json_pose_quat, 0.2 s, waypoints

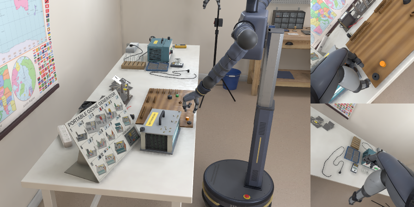R 362 -411 545, 0 0 -100, 100 0 0, 96, tips 15 -12 123, 21 106 124, 4 106 125, -13 107 122, -28 104 102. L 300 473 99, 0 0 -100, -100 7 0, 21, tips 15 -22 124, 15 -72 125, 6 -44 74, -10 -40 66, -21 -39 60. Base. Camera -57 2094 909, 30 -86 -42, -94 -33 0
{"right": {"position": [0.362, -0.411, 0.545], "rotation": [0.000, -0.707, -0.707, 0.000], "gripper": 0.096, "thumb": [0.015, -0.012, 0.123], "index": [0.021, 0.106, 0.124], "middle": [0.004, 0.106, 0.125], "ring": [-0.013, 0.107, 0.122], "little": [-0.028, 0.104, 0.102]}, "left": {"position": [0.300, 0.473, 0.099], "rotation": [0.000, 0.682, -0.731, 0.002], "gripper": 0.021, "thumb": [0.015, -0.022, 0.124], "index": [0.015, -0.072, 0.125], "middle": [0.006, -0.044, 0.074], "ring": [-0.010, -0.040, 0.066], "little": [-0.021, -0.039, 0.060]}, "base": [0.000, 0.000, 0.000]}

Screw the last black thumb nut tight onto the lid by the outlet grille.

{"right": {"position": [0.361, -0.411, 0.545]}, "left": {"position": [0.300, 0.473, 0.080], "rotation": [0.000, 0.707, -0.707, 0.002], "thumb": [0.015, -0.021, 0.125]}}
